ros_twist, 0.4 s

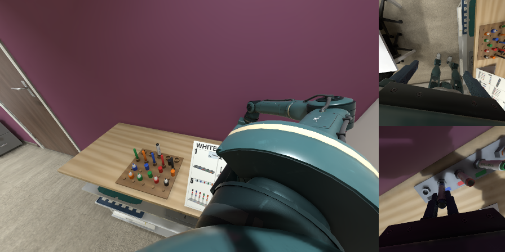R 175 -714 124, 1 0 -100, -99 -11 -1, 19. L 393 140 443, 0 0 -100, 0 -100 0, 110. Base. Head -52 36. Camera 83 -69 624, 50 -64 -59, -79 -62 0

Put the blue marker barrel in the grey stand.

right_twist: {linear: {x: 0.000, y: -0.001, z: -0.050}, angular: {x: -0.02, y: -0.01, z: -0.02}}
right_gripper: {position: 0.013}
left_twist: {linear: {x: 0.000, y: 0.000, z: 0.000}, angular: {x: 0.00, y: 0.00, z: 0.00}}
left_gripper: {position: 0.110}
cmd_vel: {linear: {x: 0.000, y: 0.000}, angular: {z: 0.000}}
head: {pan: 0.00, tilt: 0.00}
